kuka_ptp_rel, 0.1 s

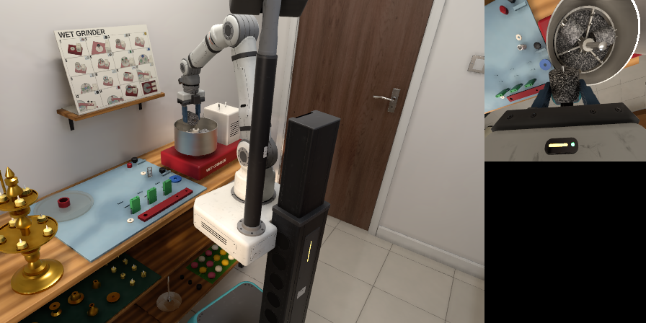R joints 7 14 111 -1 54 -3, 515 -62 1065, 0 -2 -100, -6 -100 2, 53. Torso joints 522. Base. Camera -656 809 1611, 62 -64 -46, -69 -72 6

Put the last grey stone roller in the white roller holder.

PTP_REL {A1 1.62, A2 0.92, A3 -0.49, A4 0.40, A5 -0.33, A6 1.73}
GRIP(43.1)
